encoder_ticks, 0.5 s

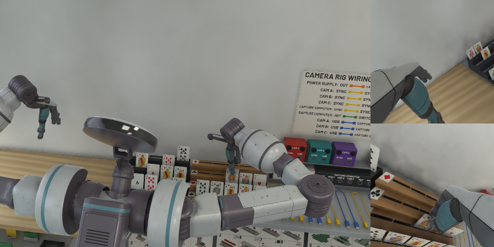R joints 139 72 -91 122 -107 87 -124, 657 -352 118, -17 -8 -98, 98 -15 -16, 0, tips 21 48 153, 25 65 155, 9 54 87. L joints 123 96 -44 128 96 -92 34, 490 450 305, 0 0 -100, -100 0 0, 119, tips 21 14 152, 30 -130 154, 6 -130 154. Torso joints 280. Camera -953 -417 1117, 88 16 -44, 20 -98 4
3633,2867,1009,3441,830,3040,641,0,21,48,153,25,65,155,9,54,87,3444,3138,1542,3509,3143,1004,2438,119,21,14,152,30,-130,154,6,-130,154,280

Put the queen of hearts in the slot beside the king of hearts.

3617,2876,1005,3454,814,3027,649,0,22,52,153,25,61,155,9,54,87,3444,3138,1542,3509,3143,1004,2438,119,21,14,152,30,-130,154,6,-130,154,280
